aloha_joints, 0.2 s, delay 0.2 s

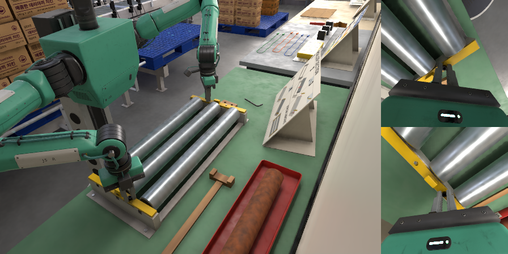R joints 98 80 -104 118 88 -84 77, 464 -433 923, 0 0 -100, 64 77 0, 12. L joints -64 141 54 121 99 -64 -74, 480 172 923, 0 0 -100, -54 84 0, 12. Torso joints 602. Base. Camera 855 -779 1517, -36 72 -59, 91 41 -6
[-1.119, 2.462, 0.942, 2.108, 1.724, -1.113, -1.296, 0.10, 1.716, 1.401, -1.811, 2.059, 1.544, -1.467, 1.348, 0.10, 0.602, 0.000, 0.000, 0.000]

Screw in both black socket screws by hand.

[-1.113, 2.462, 0.933, 2.106, 1.724, -1.108, -2.276, 0.00, 1.695, 1.403, -1.790, 2.057, 1.540, -1.471, 2.327, 0.00, 0.602, 0.000, 0.000, 0.000]
